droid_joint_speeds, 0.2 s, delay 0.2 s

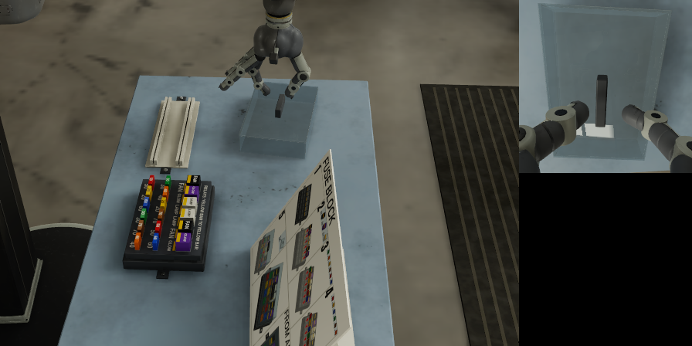R joints -26 70 -42 84 42 57 141, 676 -22 969, 0 0 -100, -97 22 0, 34, tips 0 -30 176, 30 124 157, 0 28 178, -30 122 159. Torso joints 996. Camera 574 -1607 2027, 3 77 -64, 100 -4 0

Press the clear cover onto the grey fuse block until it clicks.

[0.00, 0.01, 0.00, -0.01, 0.00, 0.00, 0.01, 0.77, 0.000, 0.000, 0.000, 0.000, 0.000, 0.000, 0.000, 0.000, 0.000, 0.000, 0.000, 0.000, 0.000]
